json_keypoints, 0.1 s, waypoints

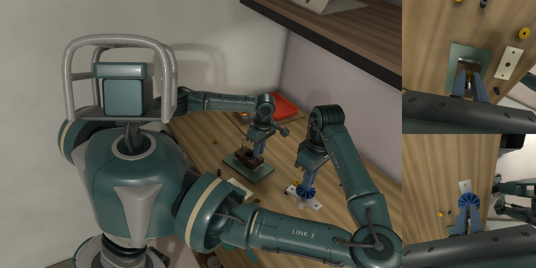R 330 -330 270, 0 0 -100, -98 18 0, 7. L 528 -82 102, 0 0 -100, -98 18 0, 15. Base. Camera -349 -486 930, 62 48 -62, 61 -79 1
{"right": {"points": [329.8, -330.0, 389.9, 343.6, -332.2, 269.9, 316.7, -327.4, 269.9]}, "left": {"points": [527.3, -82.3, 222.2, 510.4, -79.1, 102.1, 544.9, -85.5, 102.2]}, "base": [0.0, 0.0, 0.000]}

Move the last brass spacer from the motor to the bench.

{"right": {"points": [329.1, -329.7, 391.6, 339.3, -331.0, 271.6, 319.5, -327.5, 271.6]}, "left": {"points": [527.0, -81.6, 282.2, 513.1, -79.7, 162.1, 542.2, -84.9, 162.3]}, "base": [-0.2, 0.1, 0.000]}
